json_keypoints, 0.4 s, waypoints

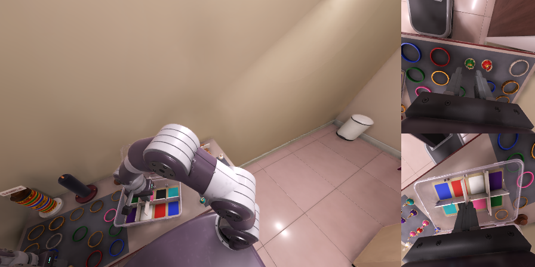R 326 79 991, 0 -1 -100, 31 95 -1, 2. L 247 430 926, -1 -1 -100, 3 100 -1, 31. Base. Camera 15 -34 1615, 64 -32 -70, -44 -90 0
{"right": {"points": [325.3, 80.5, 1111.3, 322.1, 68.8, 991.4, 329.1, 89.8, 991.2]}, "left": {"points": [248.4, 430.6, 1046.4, 248.2, 455.1, 926.3, 246.8, 404.6, 926.6]}, "base": [0.0, 0.0, 0.000]}

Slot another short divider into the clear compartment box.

{"right": {"points": [326.8, 81.3, 1070.4, 324.4, 72.0, 950.4, 330.4, 91.1, 950.5]}, "left": {"points": [248.3, 430.7, 1046.4, 248.0, 455.2, 926.2, 246.6, 404.7, 926.5]}}
